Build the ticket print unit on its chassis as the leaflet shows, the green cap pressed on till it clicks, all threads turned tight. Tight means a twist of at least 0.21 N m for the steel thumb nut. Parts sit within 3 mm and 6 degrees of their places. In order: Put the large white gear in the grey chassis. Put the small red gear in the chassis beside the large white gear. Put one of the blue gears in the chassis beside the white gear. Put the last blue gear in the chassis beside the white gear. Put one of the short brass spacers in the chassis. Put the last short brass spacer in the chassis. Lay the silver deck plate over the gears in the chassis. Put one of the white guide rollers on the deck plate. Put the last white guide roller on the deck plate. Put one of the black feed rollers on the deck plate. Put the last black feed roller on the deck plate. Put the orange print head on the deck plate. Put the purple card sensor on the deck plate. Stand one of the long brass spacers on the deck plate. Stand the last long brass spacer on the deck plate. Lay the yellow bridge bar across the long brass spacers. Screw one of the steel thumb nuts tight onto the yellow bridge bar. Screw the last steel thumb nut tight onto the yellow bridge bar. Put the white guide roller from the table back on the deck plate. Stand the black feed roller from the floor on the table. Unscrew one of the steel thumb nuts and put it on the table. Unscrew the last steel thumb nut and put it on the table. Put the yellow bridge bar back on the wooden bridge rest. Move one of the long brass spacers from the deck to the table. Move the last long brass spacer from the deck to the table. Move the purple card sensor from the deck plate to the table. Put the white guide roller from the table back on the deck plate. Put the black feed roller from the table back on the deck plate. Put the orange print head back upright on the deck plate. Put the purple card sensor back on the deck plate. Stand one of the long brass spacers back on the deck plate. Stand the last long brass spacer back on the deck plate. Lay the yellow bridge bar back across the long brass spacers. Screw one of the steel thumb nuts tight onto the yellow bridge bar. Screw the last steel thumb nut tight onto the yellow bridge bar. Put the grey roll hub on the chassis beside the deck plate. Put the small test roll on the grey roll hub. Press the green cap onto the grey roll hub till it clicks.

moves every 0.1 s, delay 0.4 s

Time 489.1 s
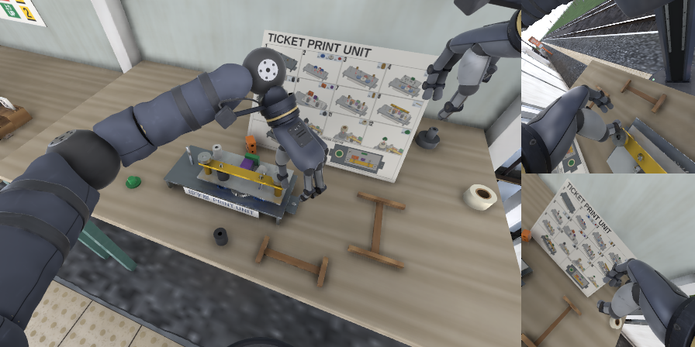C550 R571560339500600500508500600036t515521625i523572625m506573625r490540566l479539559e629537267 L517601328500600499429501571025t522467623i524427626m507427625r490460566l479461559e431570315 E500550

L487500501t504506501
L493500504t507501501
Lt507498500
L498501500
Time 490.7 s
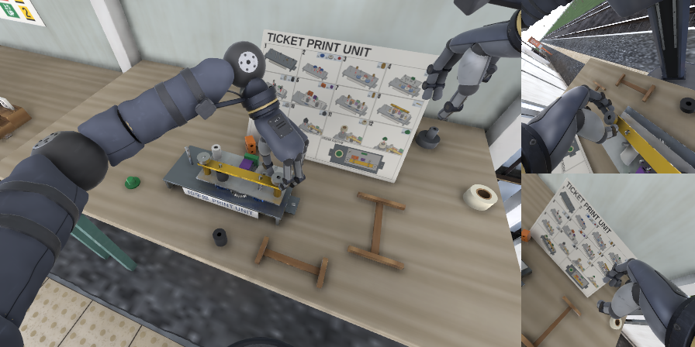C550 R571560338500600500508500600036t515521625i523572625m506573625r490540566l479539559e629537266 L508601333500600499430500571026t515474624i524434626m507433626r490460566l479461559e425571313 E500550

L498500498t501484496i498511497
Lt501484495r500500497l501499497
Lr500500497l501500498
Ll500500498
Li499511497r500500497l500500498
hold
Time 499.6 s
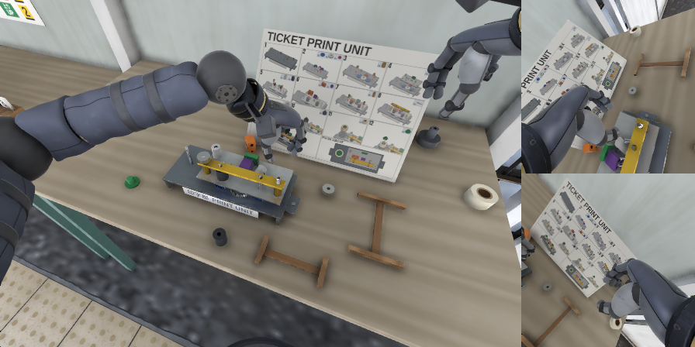C550 R571559338500600500508500600036t515521625i523572625m506573625r490540566l479539559e629536266 L509596346501600500410501456038t515480624i524427626m506427625r490460566l479461559e410562310 E500550

L472493501500519501500
L473493501500519500500
L472494500500519500500
L472494500500519500500
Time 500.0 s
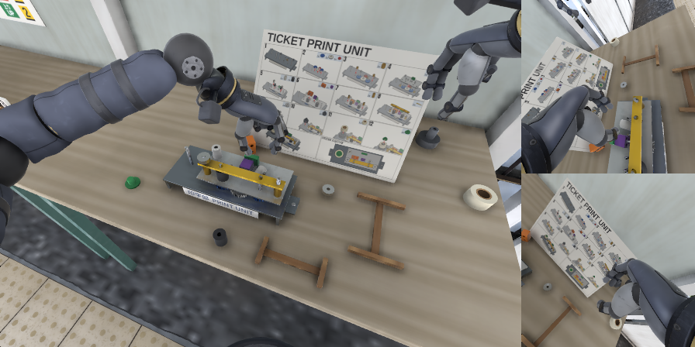C550 R571560338500600500508500600036t515521625i523572625m506573625r490540566l479539559e629537266 L498594347501600500402501482038t515480624i524427626m506427625r490460566l479461559e403562307 E500550

L470494501500519500500
L466495501500519501500
L463501501500516501500
L464511501500511500500e498500499
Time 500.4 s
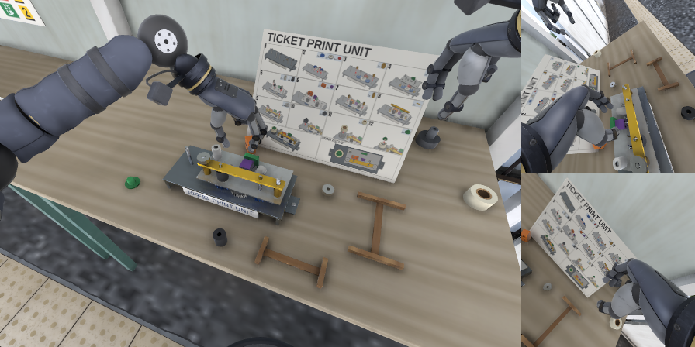C550 R571560338500600500508500600036t515521625i523572625m506573625r490540566l479539559e629537266 L486591347501600500401501510038t515480624i524427626m506427625r490460566l479461559e400562305 E500550

L472518501500506500500
L484520500
L494516499
L499508499
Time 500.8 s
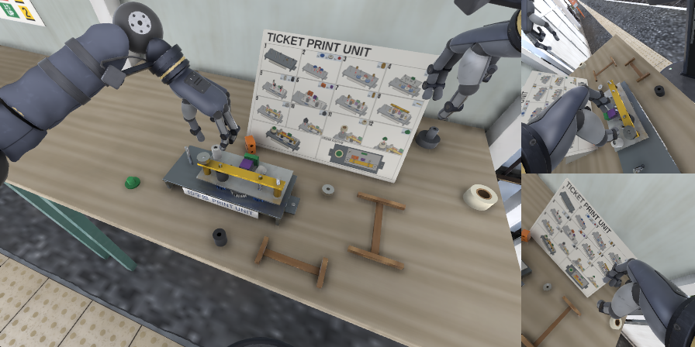C550 R571560338500600500508500600036t515521625i523572625m506573625r490540566l479539559e629537266 L474589348500600500405500533038t515480624i524427626m506427625r490460566l479461559e397562303 E500550

hold
hold
hold
L499507498
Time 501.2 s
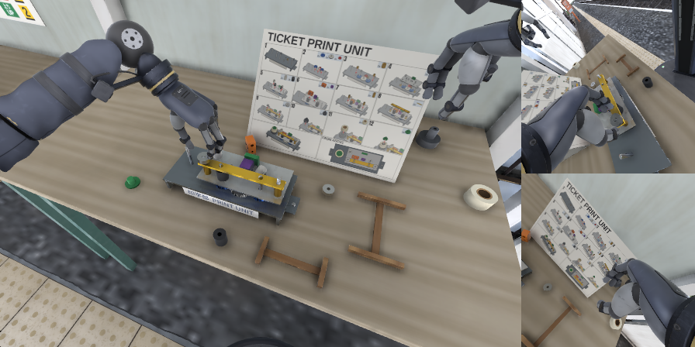C550 R571560338500600500508500600036t515521625i523572625m506573625r490540566l479539559e629537266 L467596349500600499407500538038t515480624i524427626m506427625r490460566l479461559e394564301 E500550

L499513498
L498516498
L498513498
L498508498
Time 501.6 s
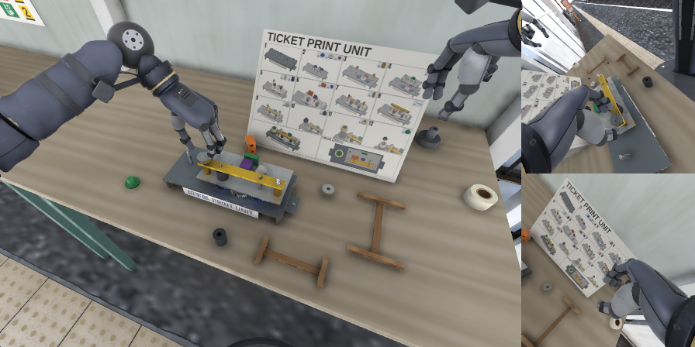C550 R571560338500600500508500600036t515521625i523572625m506573625r490540566l479539559e629537266 L467597349500600500407500538038t515480624i524427626m506427625r490460566l479461559e394564301 E500550

hold
hold
hold
Lt500492500i500507499m500509500
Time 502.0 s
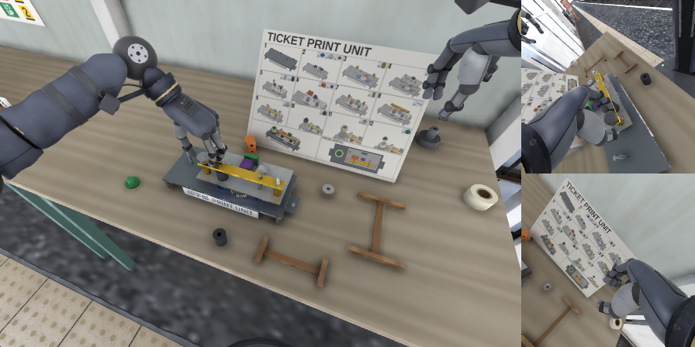C550 R571560338500600500508500600036t515521625i523572625m506573625r490540566l479539559e629537266 L467602349500600499407500538038t515480624i524427626m506427625r490460566l479461559e394567300 E500550

Lt500489500m500511500
Li500506500m500505500
Lt500497500i500504500m500500499
Lt500503500i500505500
Lt501489497i499505498m500508497r500500499l500500499
Lt502479493i499509497m500513496r500500497l500500497
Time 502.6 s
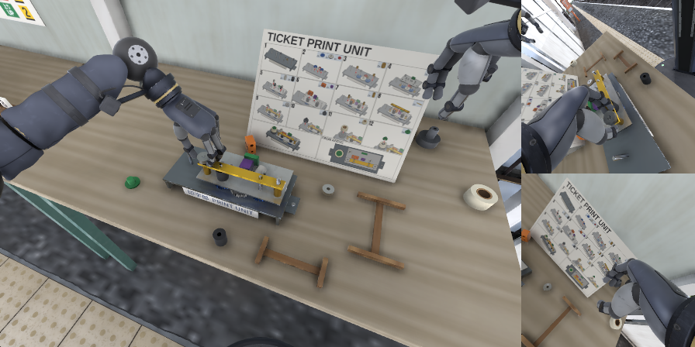C550 R571560338500600500508500600036t515521625i523572625m506573625r490540566l479539559e629537266 L466602349500600499407500538027t515474624i524432625m506433626r490460566l479461559e394567300 E500550

Lt502477493i498510497m500513496
Lr500500497l501500497
Li498510497r500500497l501499498
Ll501499498
Lr500500497l500500498
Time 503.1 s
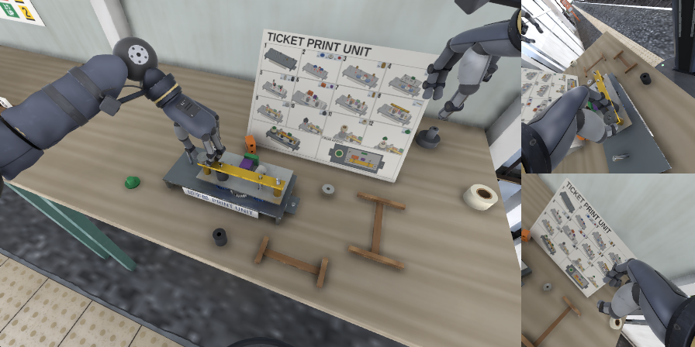C550 R571560338500600500508500600036t515521625i523572625m506573625r490540566l479539559e629537266 L466602349500600500407500538022t515472624i524435625m506434625r490460564l479461558e394567300 E500550

hold
L499501498500495500500t502479493r500499497l500500498
L498501499500486500500
L497501499500480500500
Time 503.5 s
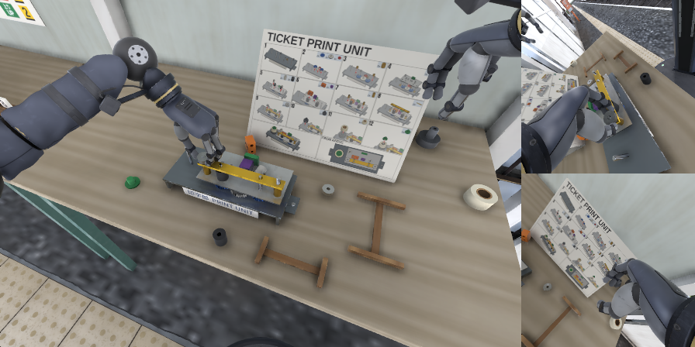C550 R571560338500600500508500600036t515521625i523572625m506573625r490540566l479539559e629537266 L466602349500600500407500538022t515471624i523435625m507434625r491460561l479460555e394567300 E500550

L497501499501478500500t504476492i499511497m499514495r499499499l500499499
L498501499501477500500t507474490i498512496m498516493r499499499
L498501499500477499500t509472489i498513495m498518492l500499499e493496495
L498501499500477499500i497512496r500499499l500499499
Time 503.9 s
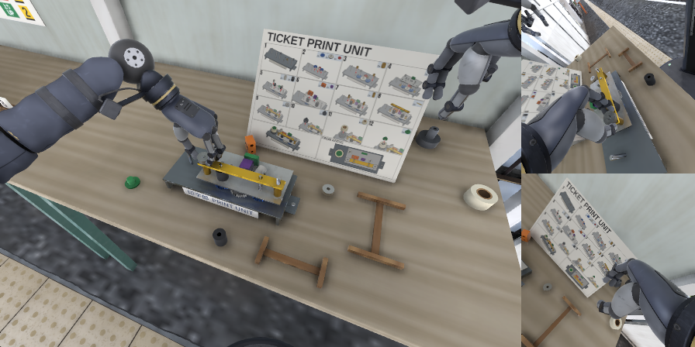C550 R571560338500600500508500600036t515521625i523572625m506573625r490540566l479539559e629537266 L466602349500600499403500525022t513471624i524435625m507433626r491459557l479460552e392568298 E500550

L498500499500477500500t507473490m500517493
L498500498500482500500r500499499
L498501498500491500500
hold
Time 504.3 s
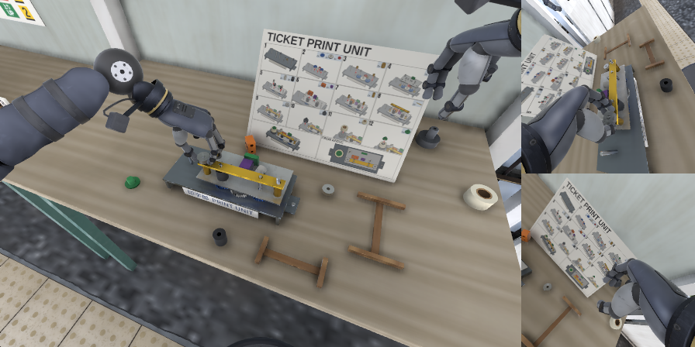C550 R571560338500600500508500600036t515521625i523572625m506573625r490540566l479539559e629537266 L466602348501600500400501493021t513470624i524435625m505434625r490458557l478459551e386567293 E500550

Lt503474490m500516493
hold
L498501498500491500500
L498501498500475500500
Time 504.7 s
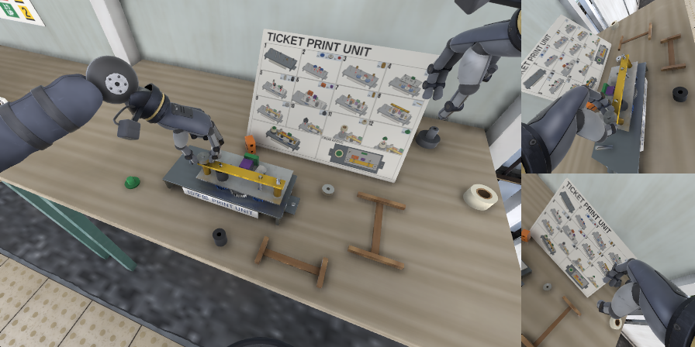C550 R571560338500600500508500600036t515521625i523572625m506573625r490540566l479539559e629537266 L466602348501600500404500473021t515470624i524435625m505434625r490457556l478458551e382566290 E500550

L498501498500464500500
L498501497500461500500
L498501497500460500500
L498501497500459501500
L498501497500459501500
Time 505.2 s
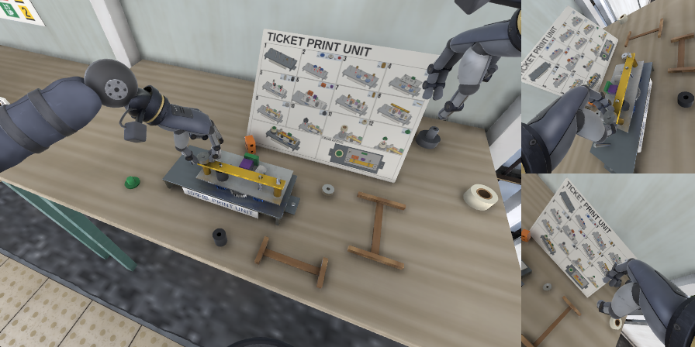C550 R571560338500600500508500600036t515521625i523572625m506573625r490540566l479539559e629537266 L466602348500600500410500457021t515470624i524435625m506434625r490457556l478458551e380566288 E500550

L498501497500459500500e526501525
L498501497500468500500
L498500497500484501500
hold
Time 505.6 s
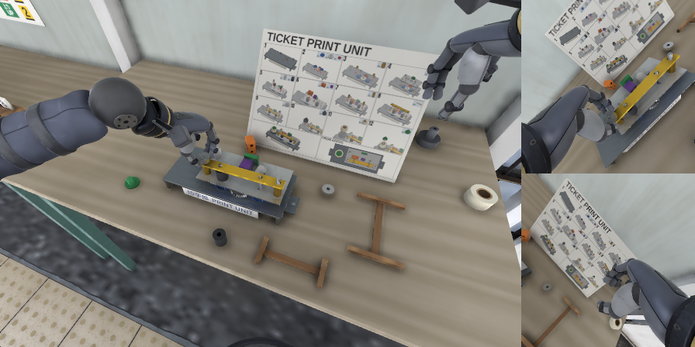C550 R571560338500600500508500600036t515521625i523572625m506573625r490540566l479539559e629537266 L467602348501600500442500419021t515470624i524434625m506434625r490457556l478458551e380565288 E500550

L498501497
Lt501475490
L498501498t500487496i499507498m500508497
Lt500501500i500501500m500501500
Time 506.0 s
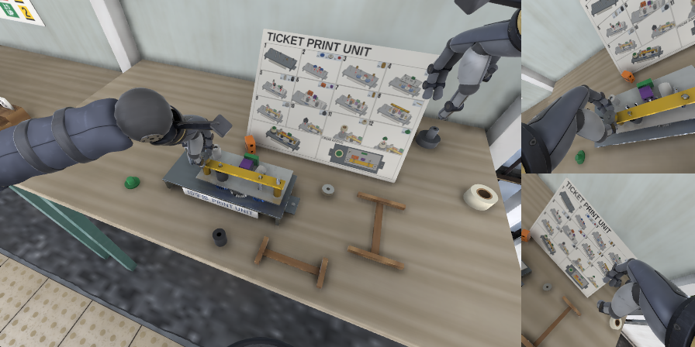C550 R571560338500600500508500600036t515521625i523572625m506573625r490540566l479539559e628537266 L467602348501600501489501401021t516470624i524434625m506434625r490457556l478458551e385565293 E500550

L498501499t500501500i500498500m500499500
Lt500502500i500497500m500497500
Lt500503500i500496500m500496500
Lt500507500i500494500m500494500r500501502l500501501
Lt499506500i500497500m500496500r500503503l501503503
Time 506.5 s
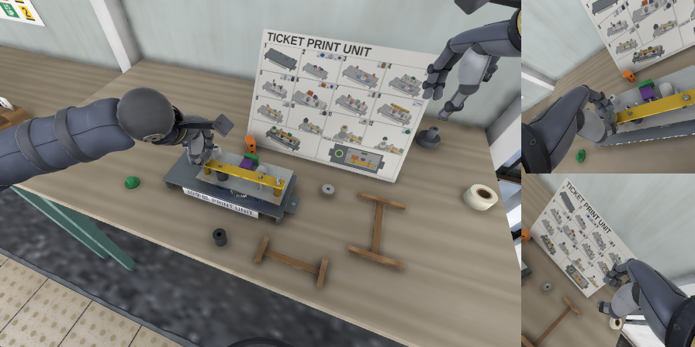C550 R571560338500600500508500600036t515521625i523572625m506573625r490540566l479539559e629537266 L467602348500600501490501401023t516471624i524434625m506433625r490457556l478458551e385565293 E500550

Lr500502506l500501504
Lr500501504l500501503
Ll500499504
Lr500500502l501501504
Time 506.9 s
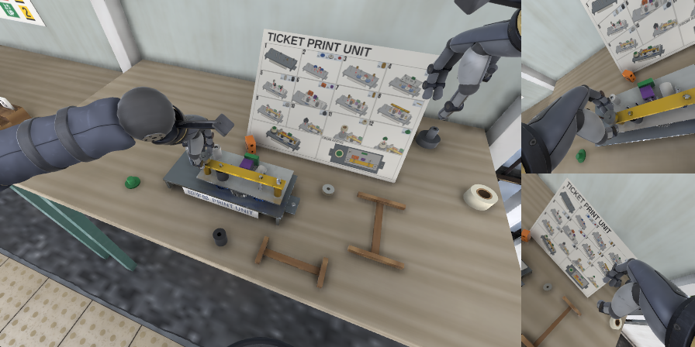C550 R571560338500600500508500600036t515521625i523572625m506573625r490540566l479539559e629537266 L467602348500600500489500401032t516475624i524429626m506429626r490457556l478458551e386565294 E500550

L503500502r500500502l501501504
L510500509r500500502
L512500515m501500500r500500502
L509501516r500500502
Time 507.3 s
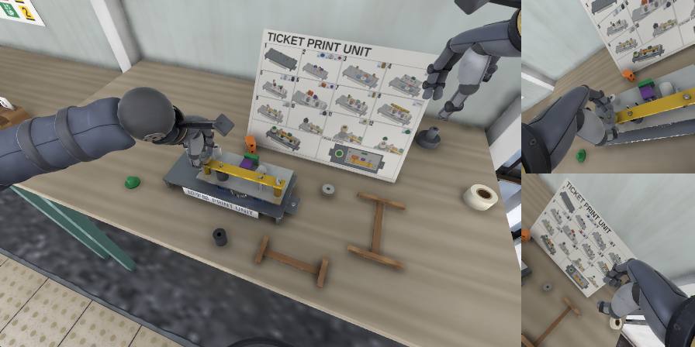C550 R571560338500600500508500600036t515521625i523572625m506573625r490540566l479539559e629537266 L467602348500600500489500401037t515479624i524427626m506427626r490460562l478460556e386565294 E500550

L501501516t500496500r500500502
L494500515t499493500
L487500512t497492500
L481501508t493493500
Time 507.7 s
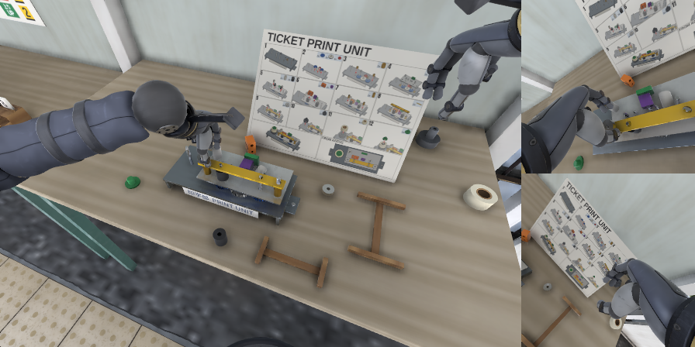C550 R571560339500600500508500600036t515521625i523572625m506573625r490540566l479539559e629537266 L471602353500600500489500401042t515484624i524427626m506427626r490460564l479461560e390566297 E500550

L478501501t490494499
L478502493t488500500
L484503485t487507500
L493503480t491511501e498498499
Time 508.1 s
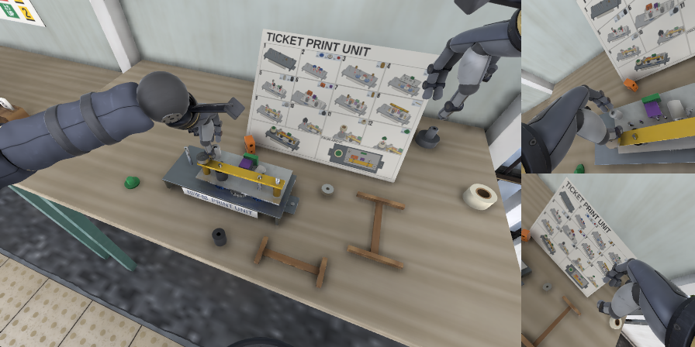C550 R571560338499600500508500600036t515521625i523572625m506573625r490540566l479539559e628537266 L470602358500600500489500401037t524479625i524427626m507427626r490460566l479461560e391566298 E500550

L502502481t495513501
L510500486t500509501
L514500492t502506501
L514501499t504503501
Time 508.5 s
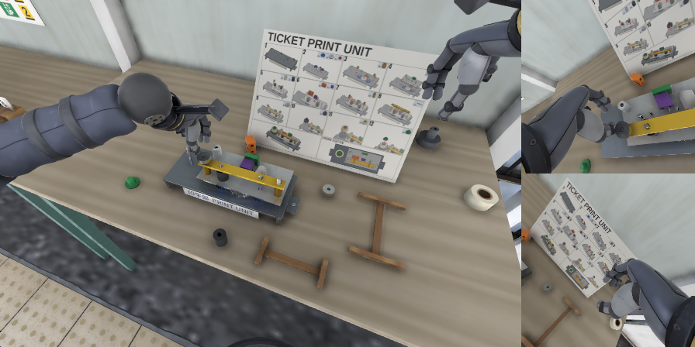C550 R571560338500600500508500600036t515521625i523572625m506573625r490540566l479539559e629537266 L464602356500600500490500401029t511471623i524427626m507427626r490460566l479461560e387565294 E500550

L511501506t505500501
L508501511t505497500
L502500514t504494500
L495500516t502491499
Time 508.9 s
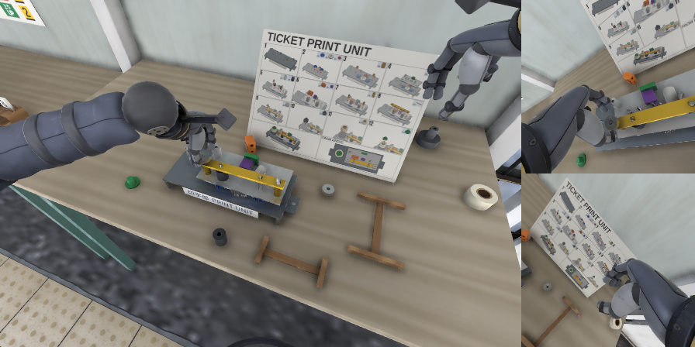C550 R571560338500600500508500600036t515521625i523572625m506573625r490540566l479539559e629537266 L468602351500600500489500401042t509484624i524427626m507427626r490460566l479461560e387565295 E500550

L487500513t500488499
L481501508t496487498
L478501501t492489499
L477501495t489489499
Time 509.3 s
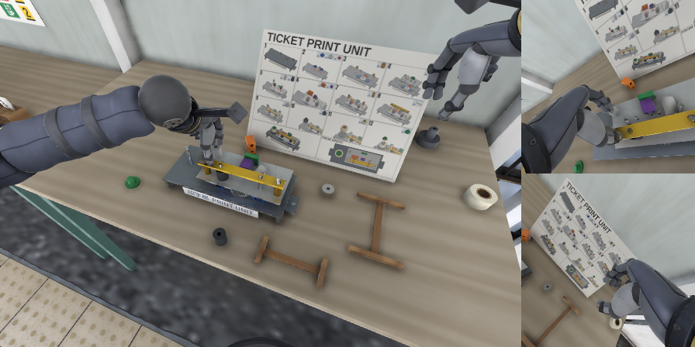C550 R571560339500600500508500600036t515521625i523572625m506573625r490540566l479539559e629537266 L471602356500600500489500401047t518489625i524427626m507427626r490460566l479461560e391565299 E500550

L480501490t484493500
L484502485t481502501
L494503480t482512502
R497499497 L506503481t482520503
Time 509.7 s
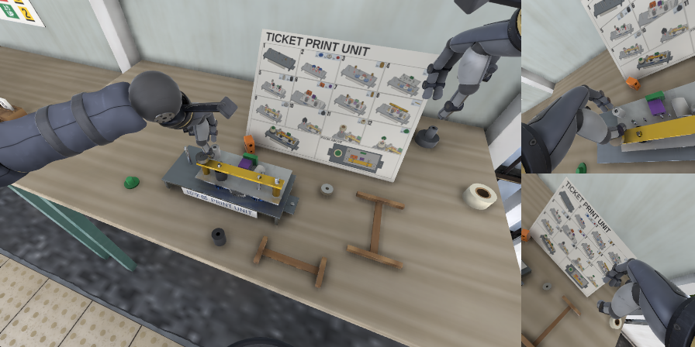C550 R571560338499600500508500600036t515521625i523572625m506573625r490540566l479539559e628537266 L467602358501600500490500401038t531480624i524427626m507427626r490460566l479461560e388565297 E500550

R501500497 L515503487t489524504e516499514
L519503496t496520503
L516501505t501511501
L509501511t505504501
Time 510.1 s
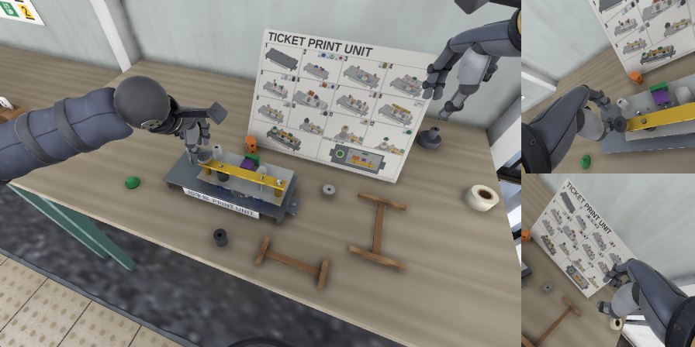C550 R571559338500600500508500600036t515521625i523572625m506573625r490540566l479539559e630537266 L465601353500600501490501400020t511462620i524427626m507427626r490460566l479461560e386565293 E500550

L500501514t509497501
L493500515t512491501
L489500514t511483501
L484501511t508477500
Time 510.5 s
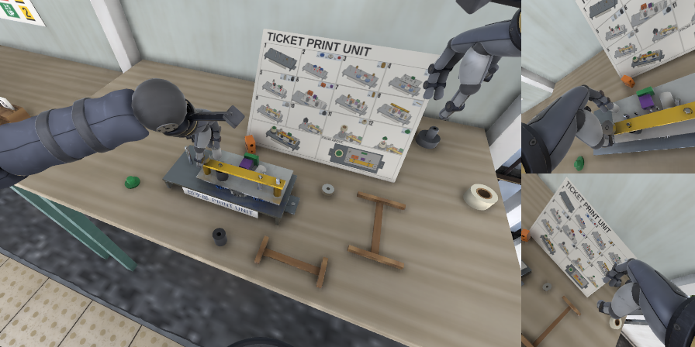C550 R571560338499600500508500600036t515521625i523572625m506573625r490540566l479539559e628537266 L471602353500600500489500401049t501491623i524427626m507427626r490460566l479461560e389565297 E500550

L481501505t501471499
L480501499t496467498
L482501494t494465497
L487501491t492465496
